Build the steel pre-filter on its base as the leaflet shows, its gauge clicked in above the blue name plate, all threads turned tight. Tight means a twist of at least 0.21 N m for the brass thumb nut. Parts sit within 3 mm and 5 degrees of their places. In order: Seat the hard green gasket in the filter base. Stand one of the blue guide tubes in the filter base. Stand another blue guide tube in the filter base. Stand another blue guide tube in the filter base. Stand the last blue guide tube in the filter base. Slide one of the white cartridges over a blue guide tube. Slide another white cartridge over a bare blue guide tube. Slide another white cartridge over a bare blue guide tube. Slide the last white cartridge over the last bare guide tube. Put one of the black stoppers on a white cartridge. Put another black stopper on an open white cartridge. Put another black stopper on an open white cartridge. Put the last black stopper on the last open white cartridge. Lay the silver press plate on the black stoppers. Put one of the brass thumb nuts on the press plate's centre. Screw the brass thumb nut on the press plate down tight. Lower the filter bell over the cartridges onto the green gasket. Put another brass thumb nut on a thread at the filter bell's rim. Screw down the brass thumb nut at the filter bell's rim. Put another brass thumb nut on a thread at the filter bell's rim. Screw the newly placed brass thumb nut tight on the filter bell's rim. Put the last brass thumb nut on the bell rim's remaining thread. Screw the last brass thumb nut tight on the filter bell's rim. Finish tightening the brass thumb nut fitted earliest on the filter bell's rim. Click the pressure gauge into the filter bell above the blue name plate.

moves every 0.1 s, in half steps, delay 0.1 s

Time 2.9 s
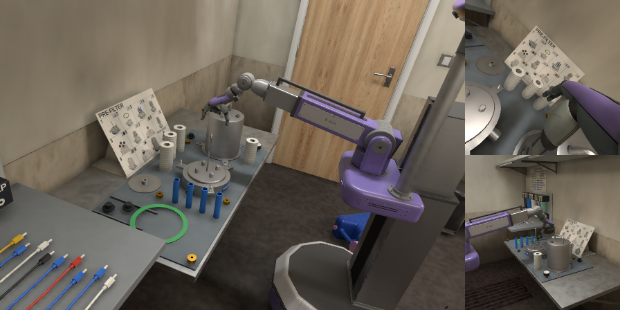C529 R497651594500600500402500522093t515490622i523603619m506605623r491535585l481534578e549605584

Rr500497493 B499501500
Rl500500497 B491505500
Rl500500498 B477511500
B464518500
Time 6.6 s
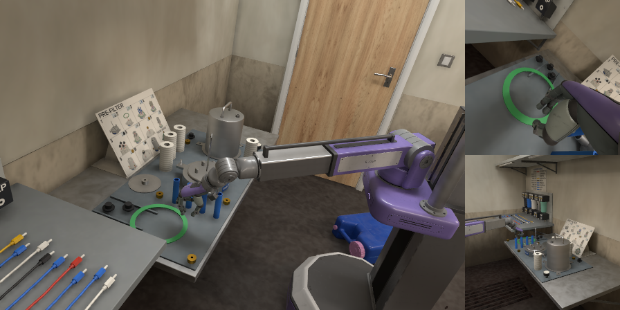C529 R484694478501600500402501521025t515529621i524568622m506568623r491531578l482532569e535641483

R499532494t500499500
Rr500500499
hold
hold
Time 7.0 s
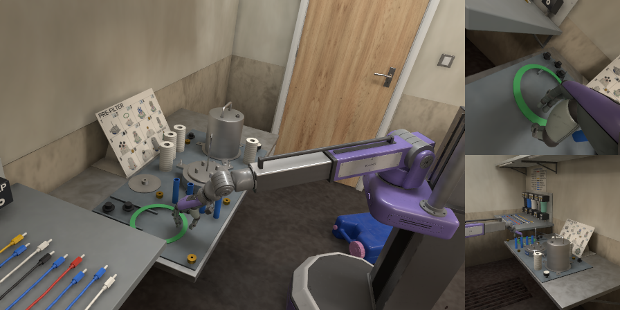C529 R482702475500600500402500521030t515525622i524570623m507570623r491531579l482533570e534648480

hold
hold
R501496502
hold
hold
R503496501
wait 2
R503500501
R503504501
R504506500
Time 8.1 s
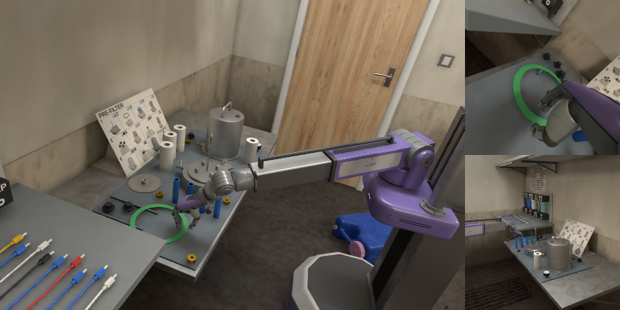C529 R482702475500600500402500521030t515525622i524570623m507570623r491532578l482533570e534648480

R504508498
R504510498
R503510501
R503510501
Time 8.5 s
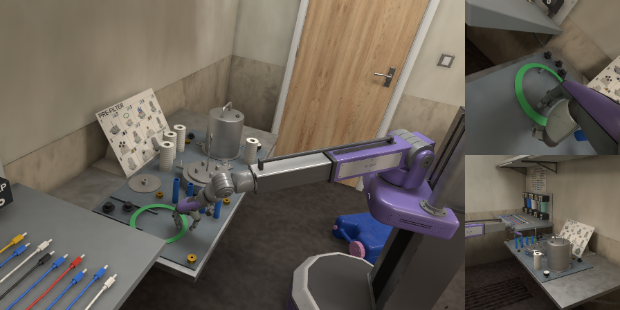C529 R483704474500600500402500521030t515525622i524570623m507570623r491532578l482533570e534650480

R501508502
R501508502
R501508502
R503498501
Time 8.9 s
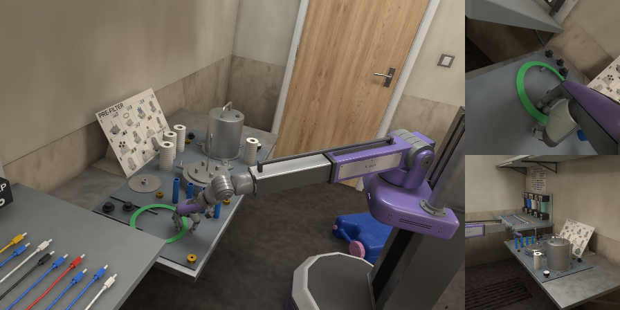C529 R483706475500600500402500521030t515525622i524570623m507570623r491532578l482533570e534652480

hold
Rm499500500
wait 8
Rt501499501m501499500
hold
hold
Rm500501500
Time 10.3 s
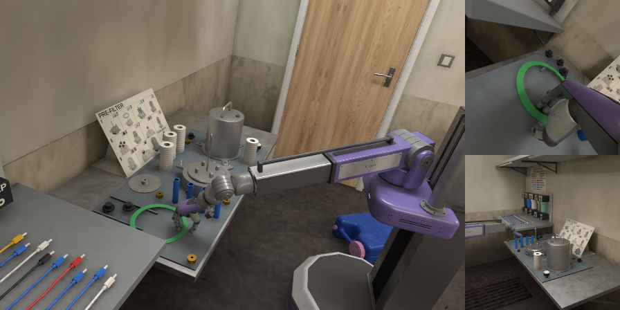C529 R483706475500600500402500521029t515525622i524570623m507569623r491532578l482533570e534652480

hold
hold
hold
hold
Rt500499500
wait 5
Rt500498500
hold
hold
hold
R504498500t500501500i500501501m500499500
R523498496t501507499i499499500m500497499r500499497l501499499
R542498492t501512497i499496499m499494498r500499496l501499496
R557496490t501507498m500495499r500499496l502499496
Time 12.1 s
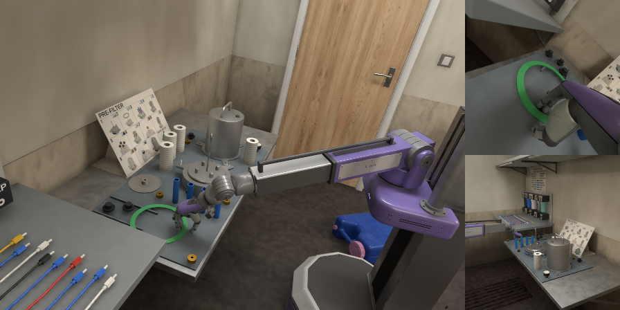C529 R484706474500600500402500521028t515527622i524571623m507570623r491531578l482532570e536652480

R557496490t499494501i501501500m500502501r500500501l500501502
R557496490l500501502
R556498488m500505501
R556500488l500500502
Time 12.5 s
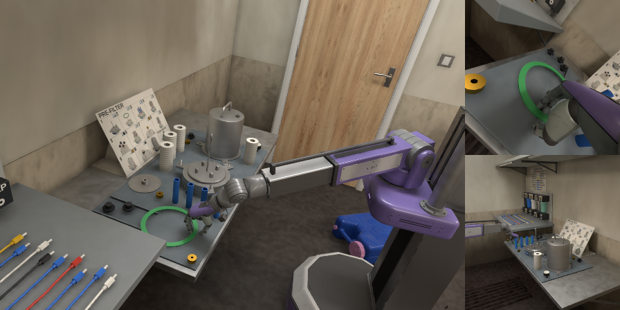C529 R495706472500600500402500521026t515528621i524569623m506569623r491531577l482532569e546651478

R556500488
R556498488i499500500
R558498487i499499500m500499500
R557500490
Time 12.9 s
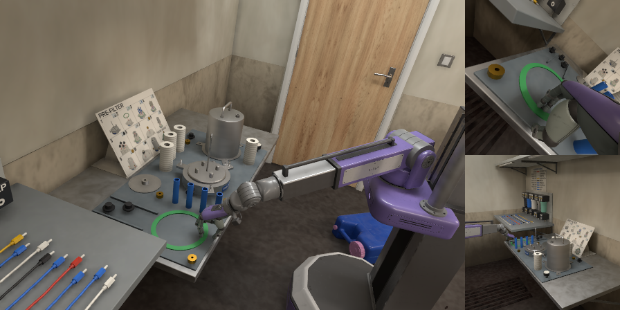C529 R506706469500600500402500521032t515525622i524571623m506572623r491531578l482532570e557651477

R555500491i500498500m500498500
R552500490
R546500490m500497499
R529500496
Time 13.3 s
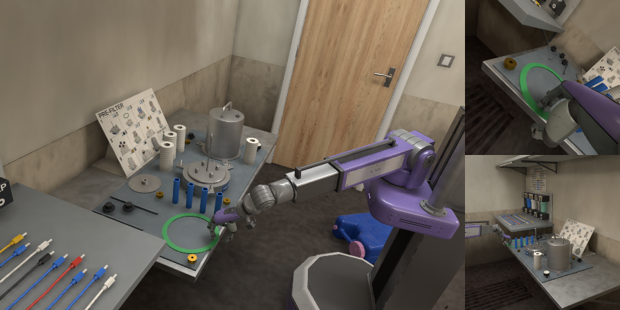C529 R516706467499600500402500521031t515525622i524570623m506572623r491531578l482532570e567651475

Rm500497499
hold
R500500500
hold
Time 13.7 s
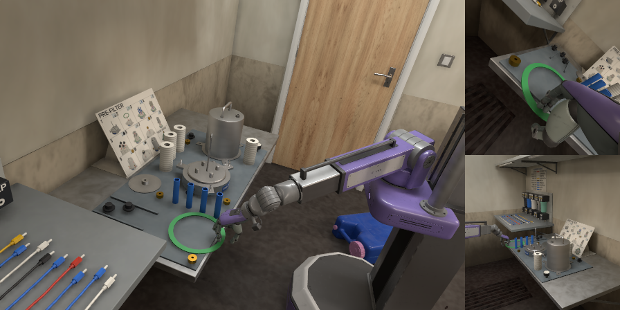C529 R520706466500600500402500521030t515525622i524570623m506570622r491531578l482532570e570651475

Rm499499501
hold
hold
hold
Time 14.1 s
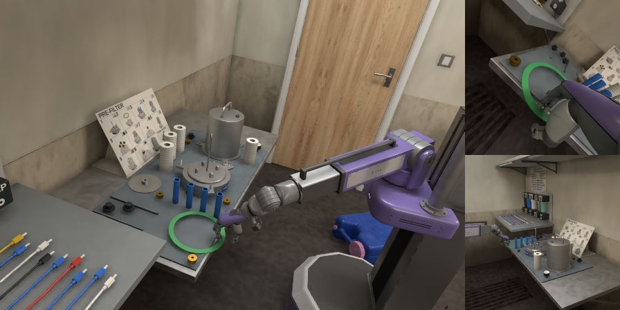C529 R520706466500600500402500521029t515525622i524569623m506569623r491531578l482532570e570651474

Ri500501500
Rm501501500
hold
hold
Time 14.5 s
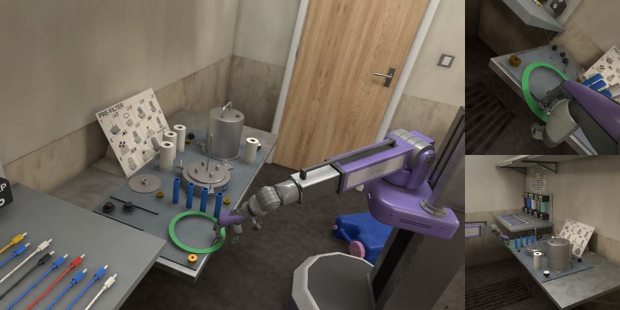C529 R520706466500600500402500521029t515525622i524570623m506568623r491531578l482532570e570651474

Rm500502500
hold
hold
Rm500502501
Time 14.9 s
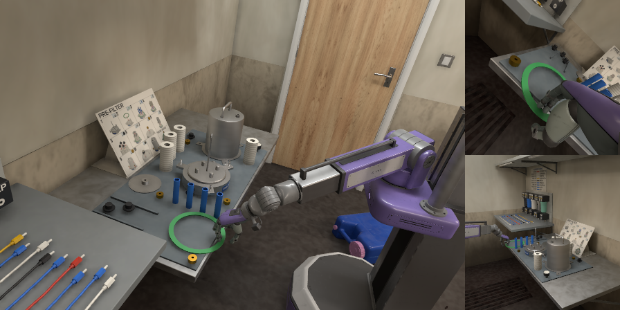C529 R520706466500600500402500521030t515525622i524570623m506569622r491531578l482532570e570651474

R501500502502500504500
R503500503505502520500m501503501
R509502505508502536500
R513504505511500548500
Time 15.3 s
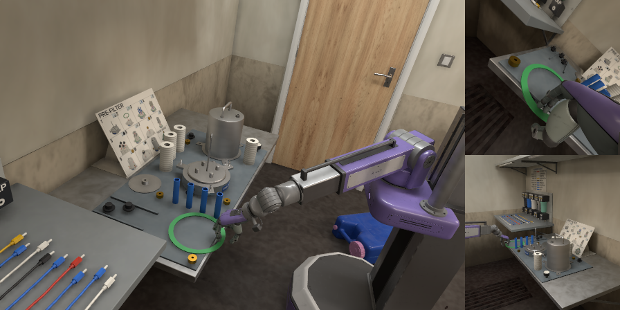C529 R520706466495600501403495522030t515525622i524570623m506570623r491531578l482532570e572652474

R513504505513500553500m500499500
R514506502512500556500
R514508502512500556500
R512508503512498556500m499499500
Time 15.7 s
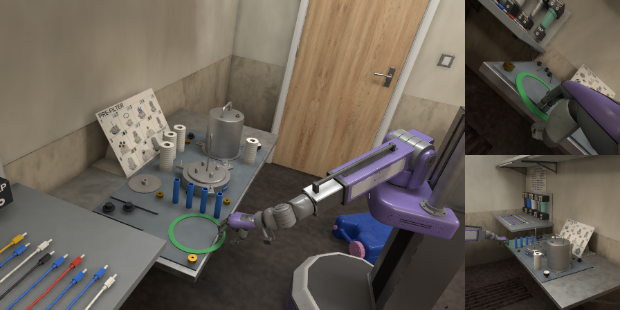C529 R521707468462592509410461521031t515525622i524570623m507571623r491531578l482532570e586663473

R511508504513498558500t500502500i500499500m499497500
R511510504513500558500t500505500i500496500m500494500
R510510502512500556500
R507508501508500547500t500504500i500496500
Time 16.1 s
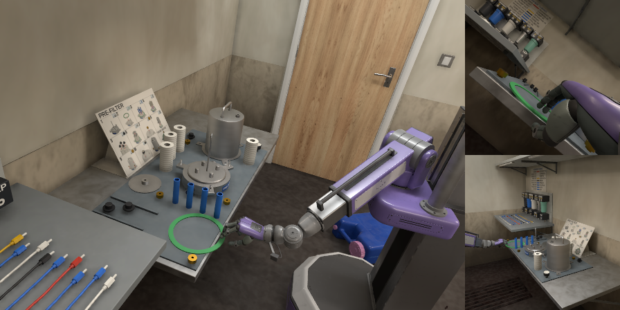C529 R522708468431570516431429515027t515527622i524569623m506568623r491531578l482532570e595681472

R505506502507498534500t501502499i500499500m500498499
R502502504505500520500t501508498i500496499m499495498r500500497l501500499
R502500504501500508500t500502500i500497500m500496500r500500499l500500501
Rt500502501i500497500m500496501
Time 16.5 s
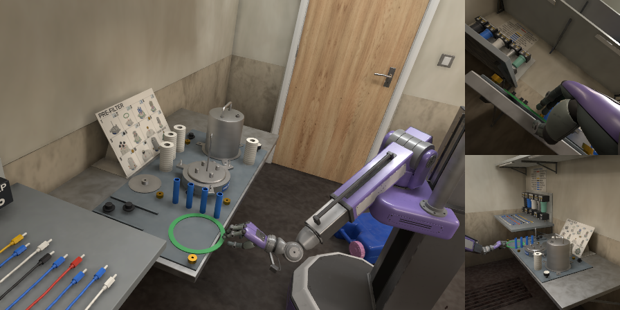C529 R522709469416551519451414510017t515532621i524565623m506563622r491531578l482532570e597693471

R501498502t500501501i500498500m500497501r500500501
Rt500503500i500496499m500495500
Rt500504500m500494499
Rt500504500m500495500
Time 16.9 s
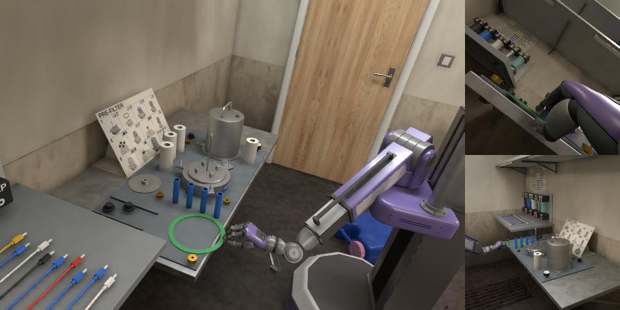C529 R522709469415550519451413511010t515535622i524561622m506558623r491531578l481532571e597694471

Rt500503500m500495500
Rt500504500i500501500
Rt500504500
Ri500505501
